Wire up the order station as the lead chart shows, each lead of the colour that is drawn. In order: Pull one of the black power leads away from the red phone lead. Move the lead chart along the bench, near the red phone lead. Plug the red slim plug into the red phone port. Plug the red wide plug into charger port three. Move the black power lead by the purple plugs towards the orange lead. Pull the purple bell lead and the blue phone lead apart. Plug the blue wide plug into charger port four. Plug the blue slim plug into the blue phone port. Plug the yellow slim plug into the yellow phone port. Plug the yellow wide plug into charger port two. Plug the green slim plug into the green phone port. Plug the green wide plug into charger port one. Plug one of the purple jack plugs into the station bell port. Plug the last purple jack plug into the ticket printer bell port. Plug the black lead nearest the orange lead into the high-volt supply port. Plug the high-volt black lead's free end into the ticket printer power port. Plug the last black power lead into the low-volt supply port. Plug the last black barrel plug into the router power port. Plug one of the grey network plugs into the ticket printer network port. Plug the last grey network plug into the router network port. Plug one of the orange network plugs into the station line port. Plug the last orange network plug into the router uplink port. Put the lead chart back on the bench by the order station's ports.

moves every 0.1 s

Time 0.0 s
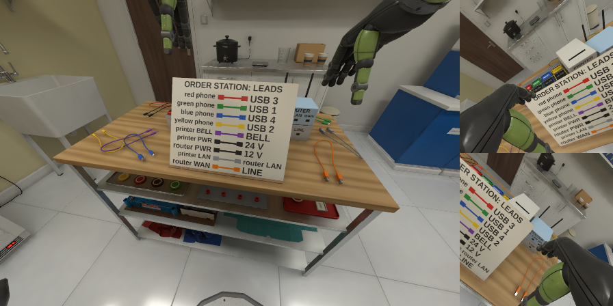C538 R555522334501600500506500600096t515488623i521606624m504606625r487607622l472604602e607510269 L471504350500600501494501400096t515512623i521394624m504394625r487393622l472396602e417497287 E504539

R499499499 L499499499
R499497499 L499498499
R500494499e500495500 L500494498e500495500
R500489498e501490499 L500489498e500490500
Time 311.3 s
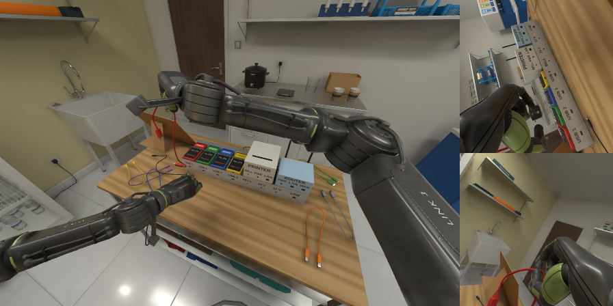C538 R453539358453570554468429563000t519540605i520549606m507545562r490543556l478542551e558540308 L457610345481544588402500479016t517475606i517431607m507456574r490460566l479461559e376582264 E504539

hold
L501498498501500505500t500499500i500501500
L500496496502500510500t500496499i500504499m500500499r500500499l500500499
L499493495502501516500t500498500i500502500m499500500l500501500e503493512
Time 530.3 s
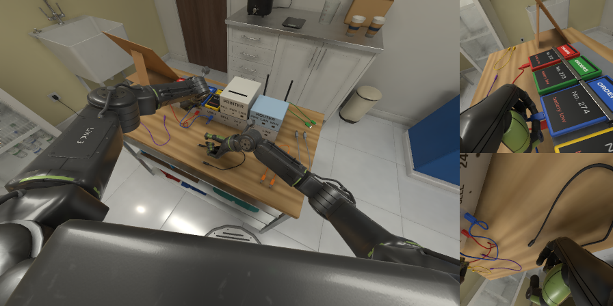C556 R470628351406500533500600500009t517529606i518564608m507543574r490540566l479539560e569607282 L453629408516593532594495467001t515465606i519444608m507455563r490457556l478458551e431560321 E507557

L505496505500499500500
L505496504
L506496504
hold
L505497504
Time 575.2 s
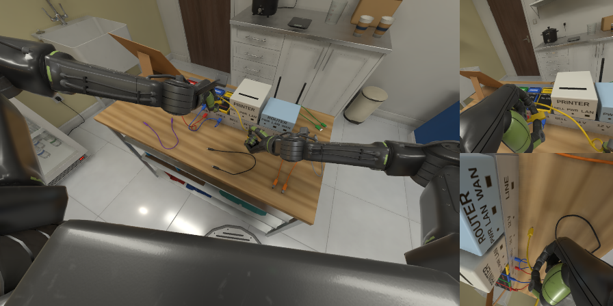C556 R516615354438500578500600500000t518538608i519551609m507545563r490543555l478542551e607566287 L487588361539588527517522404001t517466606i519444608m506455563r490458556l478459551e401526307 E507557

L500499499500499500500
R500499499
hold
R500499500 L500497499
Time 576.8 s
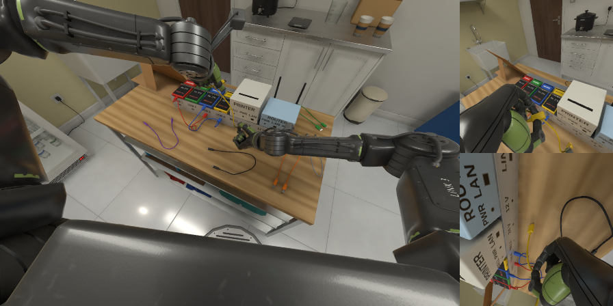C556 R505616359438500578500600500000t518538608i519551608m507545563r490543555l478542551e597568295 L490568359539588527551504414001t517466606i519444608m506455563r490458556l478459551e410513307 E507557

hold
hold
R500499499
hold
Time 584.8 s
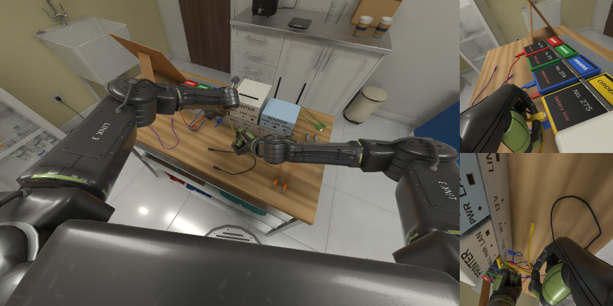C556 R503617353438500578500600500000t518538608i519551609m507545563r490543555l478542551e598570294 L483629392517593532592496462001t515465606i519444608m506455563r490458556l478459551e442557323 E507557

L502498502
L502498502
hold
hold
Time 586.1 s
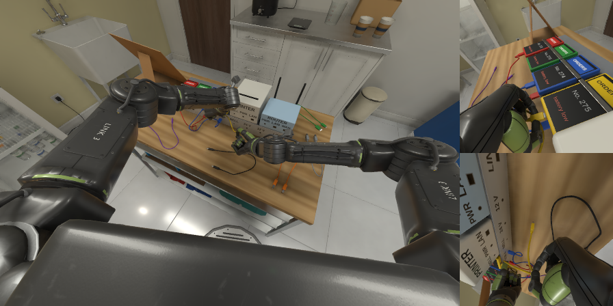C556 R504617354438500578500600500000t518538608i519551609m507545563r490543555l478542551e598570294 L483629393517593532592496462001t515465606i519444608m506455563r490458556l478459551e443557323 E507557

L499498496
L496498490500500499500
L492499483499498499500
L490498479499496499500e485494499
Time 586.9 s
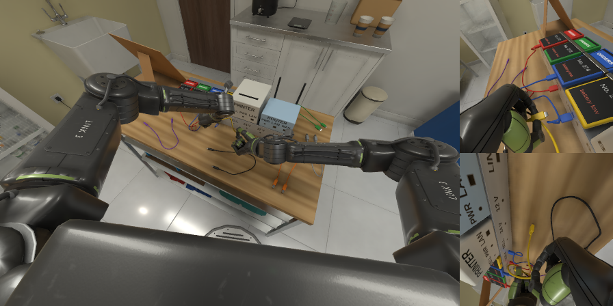C556 R504617353438500578500600500000t518538608i519551608m507545563r490543555l478542551e598570293 L478629380518593531595492470001t517466606i519445608m506455563r490458556l478459551e432554322 E507557

L497500492
hold
hold
L503499506500502501500
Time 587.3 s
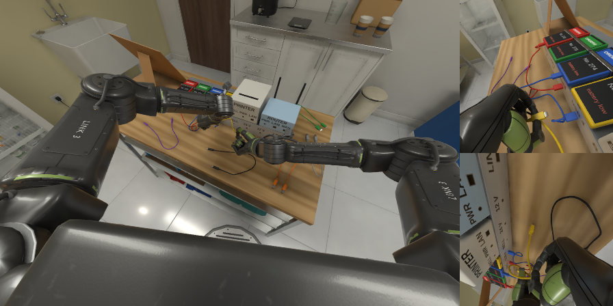C556 R503617353438500578500600500000t518538608i519551609m507545563r490543555l478542551e598570293 L477629378518593531595491472001t517466606i519445608m506455563r490458556l478459551e431554322 E507557

L507500514501504502500
L508500516501505502500
L507499515501504502500
L506498513
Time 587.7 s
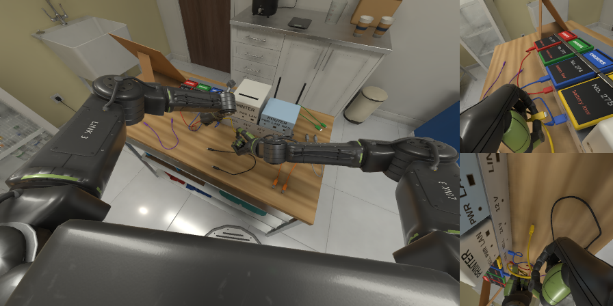C556 R503617353438500578500600500000t518538608i519551609m507545563r490543555l478542551e598570293 L480630385517594531594494466001t517466606i519445608m506455563r490458556l478459551e436555322 E507557

L506499511
L505499509
L504499508500501500500
hold
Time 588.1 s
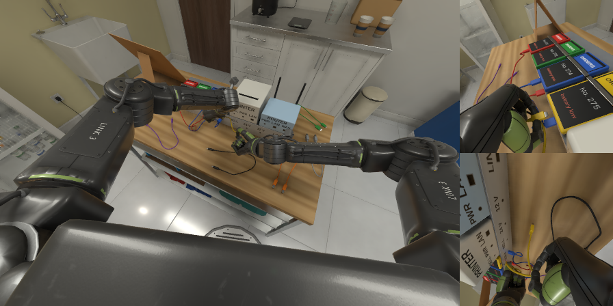C556 R503617353438500578500600500000t518538608i519551609m507545563r490543555l478542551e598570293 L482630389517594531594495465001t517466606i519445608m506455563r490458556l478459551e440556322 E507557

hold
hold
hold
L500498499
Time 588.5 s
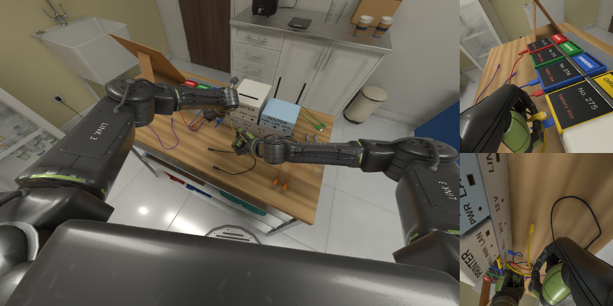C556 R503617353438500578500600500000t518538608i519551609m507545563r490543555l478542551e598570293 L482630390517594531593495465001t517466606i519445608m506455563r490458556l478459551e441556322 E507557

hold
L500498500
hold
hold
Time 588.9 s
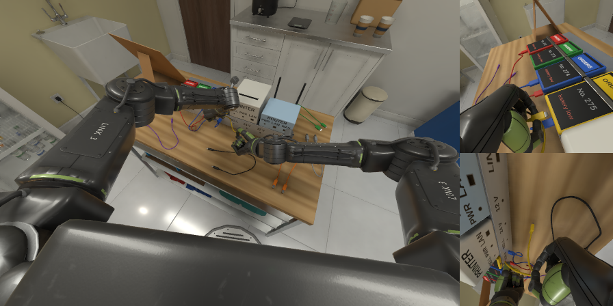C556 R503617353438500578500600500000t518538608i519551609m507545563r490543555l478542551e598570293 L482630390517594531593495465001t517466606i519445608m506455563r490458556l478459551e441556322 E507557

hold
hold
L500499501
L500499502
L500499501
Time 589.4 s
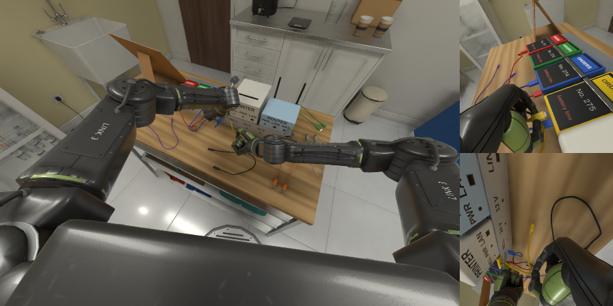C556 R503617353438500578500600500000t518538608i519551609m507545563r490543555l478542551e598570293 L482630391517594531593495465001t517466606i519445608m506455563r490458556l478459551e441557322 E507557

L500499501
L501498501
hold
L500498500
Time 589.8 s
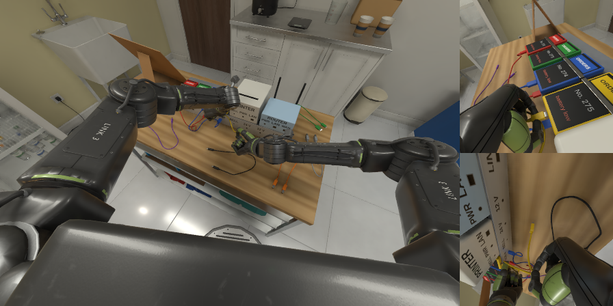C556 R503617353438500578500600500000t518538608i519551609m507545563r490543555l478542551e598570293 L483630391517594531593495465001t517466606i519445608m506455563r490458556l478459551e442557322 E507557

L499499501
L499499501
L500499501
L501500500
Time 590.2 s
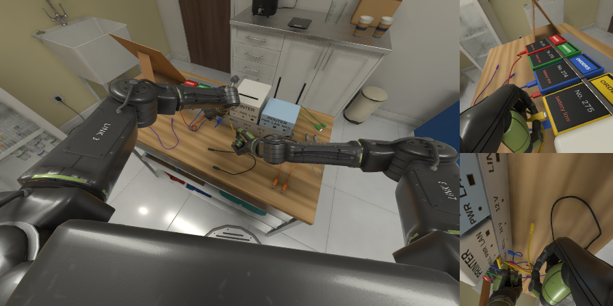C556 R503617353438500578500600500000t518538608i519551609m507545563r490543555l478542551e598570294 L483630392517594531593495465001t516466606i519444608m506455563r490458556l478459551e442557323 E507557

L502498500
R500499499 L502497500
L501497501
L500497502
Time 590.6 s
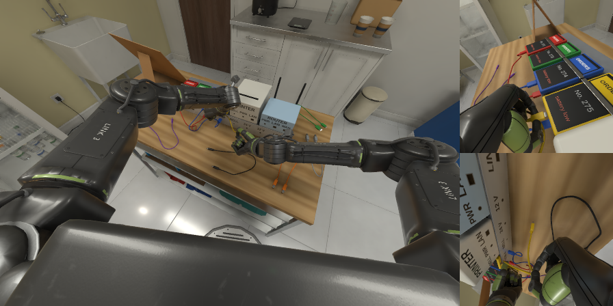C556 R503617353438500578500600500000t518538608i519551609m507545563r490543555l478542551e598570293 L483629392517594531593495465001t516466606i519444608m506455563r490458556l478459551e443557323 E507557

hold
L501498502
L502498502
hold
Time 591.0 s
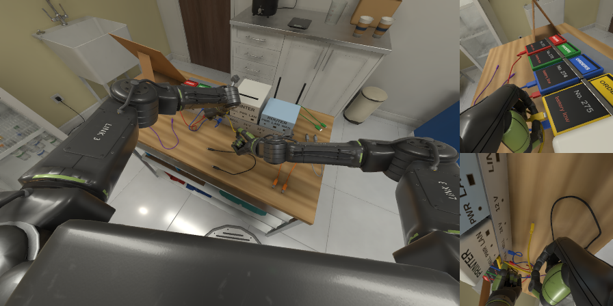C556 R504617353438500578500600500000t518538608i519551609m507545563r490543555l478542551e598570294 L483629392517594531593495465001t515465606i519444608m506455563r490458556l478459551e443557323 E507557

L501498502
hold
hold
L501498502
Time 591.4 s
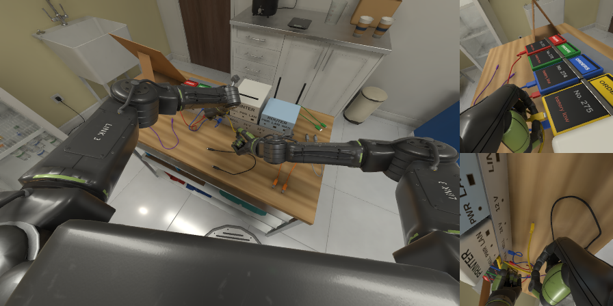C556 R504617353438500578500600500000t518538608i519551609m507545563r490543555l478542551e598570294 L483629392517594531593495465001t515465606i519444608m506455563r490458556l478459551e443557323 E507557

hold
L502498502
L503497503
hold
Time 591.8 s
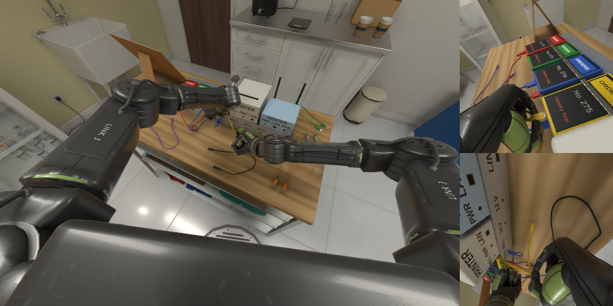C556 R504617353438500578500600500000t518538608i519551609m507545563r490543555l478542551e598570294 L483629393517594531593495465001t515465606i519444608m506455563r490458556l478459551e443557323 E507557

L501496503
L501497502
hold
L501498502
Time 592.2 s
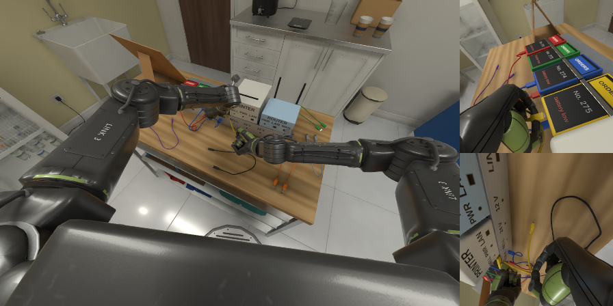C556 R504617353438500578500600500000t518538608i519551609m507545563r490543555l478542551e598570294 L483629393517594531593495465001t515465606i519444608m506455563r490458556l478459551e443557323 E507557

hold
hold
L499498499
L498499496501499500500e498496500
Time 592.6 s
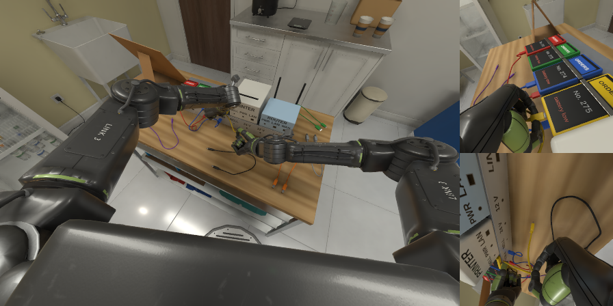C556 R503617353438500578500600500000t518538608i519551609m507545563r490543555l478542551e598570294 L483629392517594531593495465001t515465606i519444608m506455563r490458556l478459551e443557323 E507557

L497499495500495498500
L497499496500492496500
L498499498500494496500
L499499500
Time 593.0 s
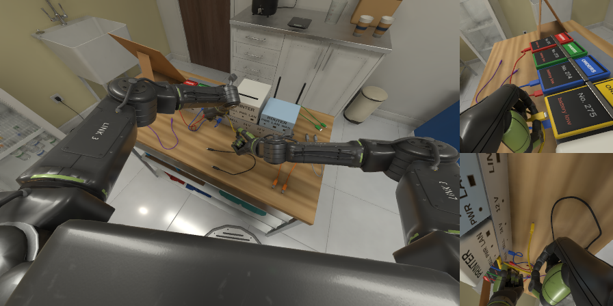C556 R503616353438500578500600500000t518538608i519551609m507545563r490543555l478542551e598570293 L482629391519593533596491472001t516466607i519445608m506455563r490458556l478459551e442556322 E507557

L500499501
L501499501
L501499501
hold
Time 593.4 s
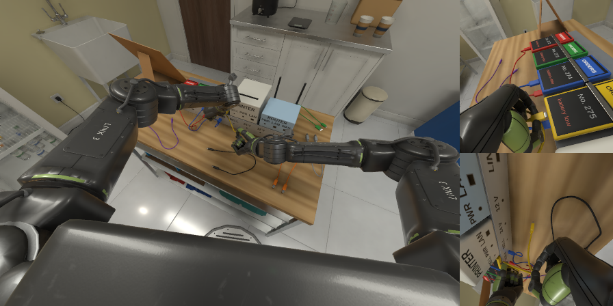C556 R503616353438500578500600500000t518538608i519551609m507545563r490543555l478542551e598570293 L483629392519593532596490472001t516466606i519444608m506455563r490458556l478459551e443557323 E507557

L500499501
L500499502
hold
L502499501
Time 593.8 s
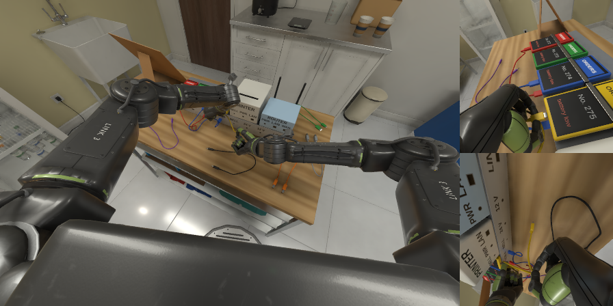C556 R503616353438500578500600500000t518538608i519551609m507545563r490543555l478542551e598570294 L483629392519593532596490472001t515465606i519444608m506455563r490458556l478459551e443557323 E507557

L503498501
L503496501
L501496502
L500497503
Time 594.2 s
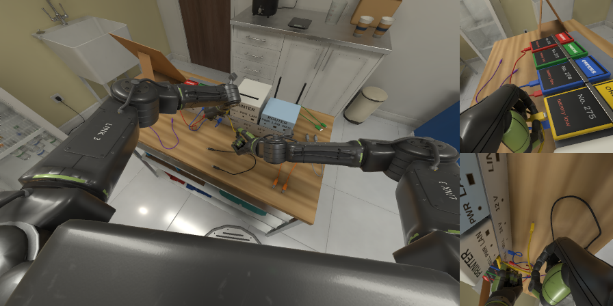C556 R504617353438500578500600500000t518538608i519551609m507545563r490543555l478542551e598570294 L483629392519593532596490472001t515465606i519444608m506455563r490458556l478459551e443557323 E507557

L501498503
L503498503
hold
hold
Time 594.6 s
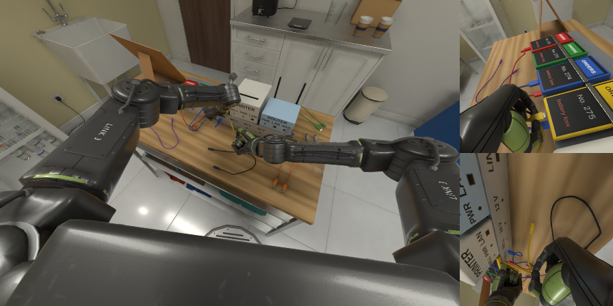C556 R504616354438500578500600500000t518538608i519551609m507545563r490543555l478542551e598570294 L483629393519593532596490473001t515465606i519444608m506455563r490458556l478459551e444557323 E507557

L500498499
L498498495
L499500495
L500501497
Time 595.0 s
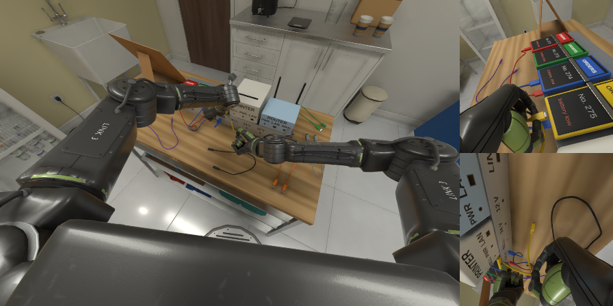C556 R503617353438500578500600500000t518538608i519551609m507545563r490543555l478542551e598570293 L482629391519593533596490472001t516466607i519445608m506455563r490458556l478459551e442557322 E507557

L501501498
L501499500
hold
L500499501
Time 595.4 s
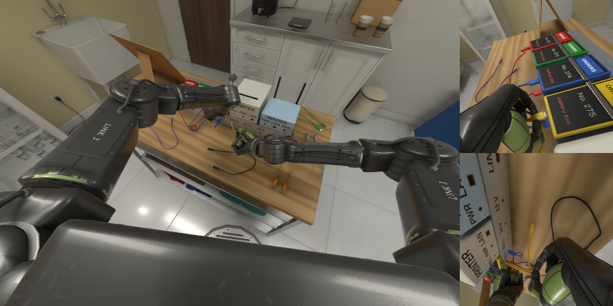C556 R503616353438500578500600500000t518538608i519551609m507545563r490543555l478542551e598570293 L483630391519593532596490472001t516466607i519445608m506455563r490458556l478459551e442557322 E507557

L500499501
L500499501
L500499502
hold
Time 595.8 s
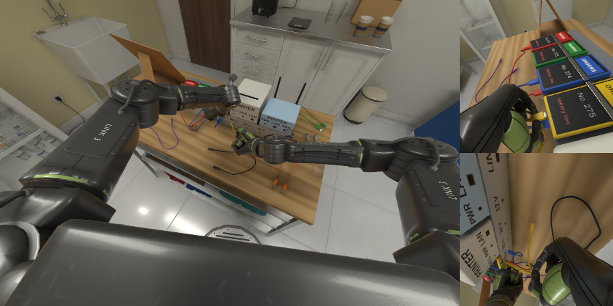C556 R503616353438500578500600500000t518538608i519551609m507545563r490543555l478542551e598570294 L483630392519593532596490472001t516465606i519444608m506455563r490458556l478459551e443558323 E507557

hold
L501500501
L502498501
L502496502
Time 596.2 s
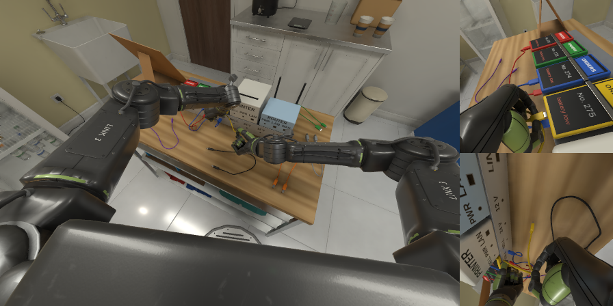C556 R504617353438500578500600500000t518538608i519551609m507545563r490543555l478542551e598570294 L483630392519593532596490472001t516465606i519444608m506455563r490458556l478459551e443558323 E507557

L501496502
L500497503
L501498503
L502498503
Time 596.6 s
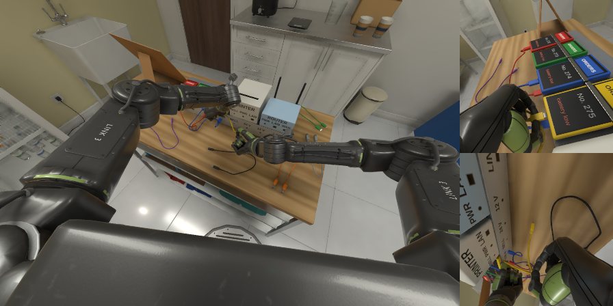C556 R504616353438500578500600500000t518538608i519551609m507545563r490543555l478542551e598570294 L483630392519593532596490472001t515465606i519444608m506455563r490458556l478459551e444558323 E507557

hold
hold
L502498504
hold
